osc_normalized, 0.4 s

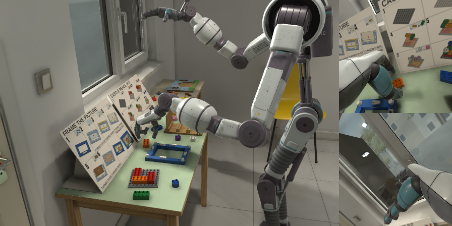R 822 -79 1348, 7 98 -21, 98 -3 19, 119, tips 21 -14 152, 30 130 154, 6 130 155. L 655 358 791, 11 -12 -99, -86 -50 -4, 39, tips 22 -17 153, 21 -98 154, 9 -54 93. Camera -134 1556 1510, 44 -81 -38, -89 -46 -3

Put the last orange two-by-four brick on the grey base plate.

[0.000, 0.000, 0.000, 0.000, 0.000, 0.000, -1.00, 0.000, 0.000, 0.000, 0.000, 0.000, 0.000, 0.000, 0.000, 0.000, 0.008, -0.002, 0.000, -0.001, 0.001, -0.014, 0.35, 0.000, 0.000, 0.000, 0.000, 0.000, 0.000, 0.000, 0.000, 0.000]
